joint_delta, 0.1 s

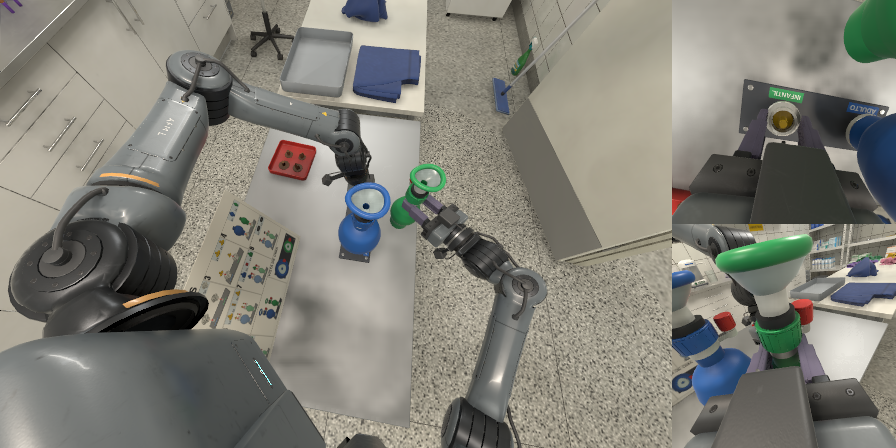R joints 36 3 -26 70 -66 3 18, 540 135 963, 5 99 -14, 100 -6 0, 38. L joints 83 52 -109 95 -52 -4 81, 516 274 808, 16 -20 -97, -76 -65 0, 45. Torso joints 398. Base. Head 49 67. Camera 198 44 1506, 25 29 -92, 76 -65 0

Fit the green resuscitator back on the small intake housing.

R501500500499500501499462 L513507507512483504506533 B500500500 E499500
